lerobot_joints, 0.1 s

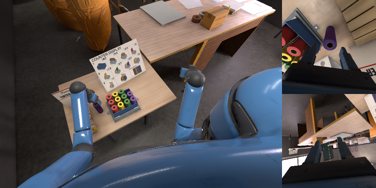R joints 32 -3 133 0 -77 0, 475 -458 1190, 68 -42 -60, 52 85 0, 47. L joints -6 16 92 4 -100 -28, 555 149 1012, 13 -9 -99, 57 82 0, 63. Torso joints 845. Base. Camera 94 -23 1755, 48 -17 -86, -34 -94 0
{"right_j1.pos": 31.7, "right_j2.pos": -2.8, "right_j3.pos": 133.4, "right_j4.pos": 0.3, "right_j5.pos": -77.3, "right_j6.pos": 0.0, "right_grip.pos": 50, "left_j1.pos": -5.9, "left_j2.pos": 16.1, "left_j3.pos": 91.8, "left_j4.pos": 4.4, "left_j5.pos": -100.1, "left_j6.pos": -28.0, "left_grip.pos": 67, "t1.pos": 844.7, "forward.pos": 0.0, "left.pos": 0.0, "turn_left.pos": 0.0}

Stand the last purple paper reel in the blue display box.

{"right_j1.pos": 31.7, "right_j2.pos": -2.8, "right_j3.pos": 133.4, "right_j4.pos": 0.3, "right_j5.pos": -77.3, "right_j6.pos": 0.0, "right_grip.pos": 50, "left_j1.pos": -5.8, "left_j2.pos": 15.6, "left_j3.pos": 88.1, "left_j4.pos": 4.4, "left_j5.pos": -95.8, "left_j6.pos": -28.4, "left_grip.pos": 67, "t1.pos": 844.7, "forward.pos": 0.1, "left.pos": -0.1, "turn_left.pos": 0.0}
